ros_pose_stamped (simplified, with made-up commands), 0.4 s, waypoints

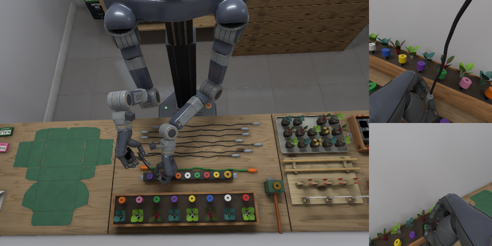R 585 -148 327, 48 57 -67, 77 -64 0, 0, tips 18 38 106, 19 56 108, 6 43 74, -10 40 66, -21 39 60. L 616 -119 78, 46 -58 -67, -79 -61 -2, 2, tips 18 -33 106, 18 -58 108, 6 -44 68, -10 -40 60, -21 -40 55. Base. Camera 760 55 1143, -37 -4 -93, 2 100 -5
right_pose: {position: {x: 0.5852, y: -0.1484, z: 0.3265}, orientation: {x: -0.829, y: -0.386, z: -0.367, w: 0.172}}
right_gripper: {position: 0.0000}
right_thumb: {thumb_x: 0.0178, thumb_y: 0.0377, thumb_z: 0.1064}
right_index: {index_x: 0.0185, index_y: 0.0563, index_z: 0.1079}
right_middle: {middle_x: 0.0064, middle_y: 0.0434, middle_z: 0.0739}
right_ring: {ring_x: -0.0099, ring_y: 0.0402, ring_z: 0.0661}
right_little: {little_x: -0.0213, little_y: 0.0390, little_z: 0.0597}
left_pose: {position: {x: 0.6165, y: -0.1193, z: 0.0784}, orientation: {x: 0.818, y: -0.408, z: 0.369, w: 0.169}}
left_gripper: {position: 0.0024}
left_thumb: {thumb_x: 0.0180, thumb_y: -0.0335, thumb_z: 0.1065}
left_index: {index_x: 0.0183, index_y: -0.0580, index_z: 0.1080}
left_middle: {middle_x: 0.0062, middle_y: -0.0437, middle_z: 0.0676}
left_ring: {ring_x: -0.0099, ring_y: -0.0399, ring_z: 0.0600}
left_little: {little_x: -0.0213, little_y: -0.0397, little_z: 0.0546}
base: {forward: 0.0000, left: 0.0000, turn_left: 0.000}

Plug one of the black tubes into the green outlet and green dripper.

right_pose: {position: {x: 0.5853, y: -0.1486, z: 0.3266}, orientation: {x: -0.829, y: -0.386, z: -0.367, w: 0.172}}
right_thumb: {thumb_x: 0.0176, thumb_y: 0.0377, thumb_z: 0.1059}
right_index: {index_x: 0.0183, index_y: 0.0565, index_z: 0.1080}
right_middle: {middle_x: 0.0057, middle_y: 0.0434, middle_z: 0.0737}
right_ring: {ring_x: -0.0100, ring_y: 0.0404, ring_z: 0.0657}
right_little: {little_x: -0.0206, little_y: 0.0388, little_z: 0.0593}
left_gripper: {position: 0.0000}
left_thumb: {thumb_x: 0.0189, thumb_y: -0.0425, thumb_z: 0.1014}
left_index: {index_x: 0.0203, index_y: -0.0490, index_z: 0.1030}
left_middle: {middle_x: 0.0062, middle_y: -0.0437, middle_z: 0.0636}
left_ring: {ring_x: -0.0099, ring_y: -0.0409, ring_z: 0.0570}
left_little: {little_x: -0.0215, little_y: -0.0411, little_z: 0.0512}
